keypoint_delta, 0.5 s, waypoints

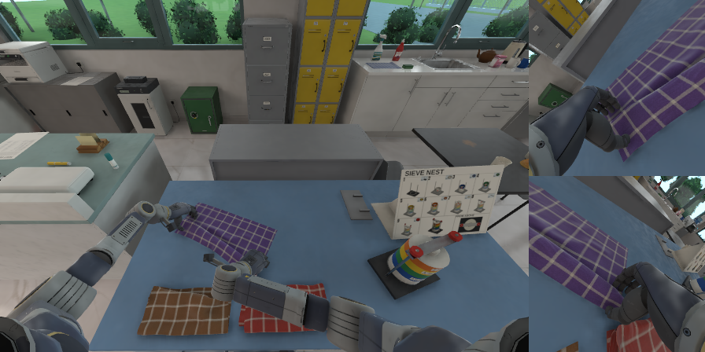R -46 746 277, 2 100 3, 53 -4 85, 39, tips 15 18 124, 21 72 125, 4 72 125, -13 73 122, -28 75 109. L -337 745 473, 2 100 4, -53 5 -85, 54, tips 15 -10 124, 21 -79 125, 4 -79 125, -13 -80 122, -27 -81 109. Base. Head 0 44. Camera 1562, 0 70 72, 100 0 0

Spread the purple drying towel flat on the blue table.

R499502497491500489506500511t501491500i500505500m500505500r500504500l501504500 L497502494491501485509500514t501510500i500493500m500493500r500493500l500493500 B500500500
